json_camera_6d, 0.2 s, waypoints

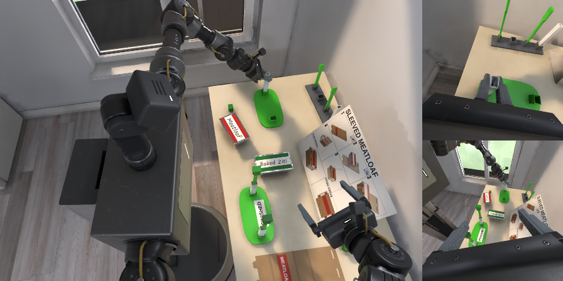R 282 144 726, -21 -45 87, 87 -50 -5, 110. L 271 -298 1365, 76 25 60, 11 86 -50, 15. Camera 1183, -6 -49 -87
{"right": {"position": [0.282, 0.144, 0.726], "rotation": [-0.454, -0.743, -0.491, 0.865, -0.499, -0.045], "gripper": 0.110}, "left": {"position": [0.271, -0.298, 1.365], "rotation": [0.638, -0.445, -0.628, 0.110, 0.861, -0.497], "gripper": 0.015}}

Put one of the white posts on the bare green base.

{"right": {"position": [0.283, 0.144, 0.726], "rotation": [-0.454, -0.743, -0.491, 0.865, -0.499, -0.045], "gripper": 0.110}, "left": {"position": [0.272, -0.291, 1.378], "rotation": [0.641, -0.444, -0.626, 0.111, 0.861, -0.497], "gripper": 0.000}}
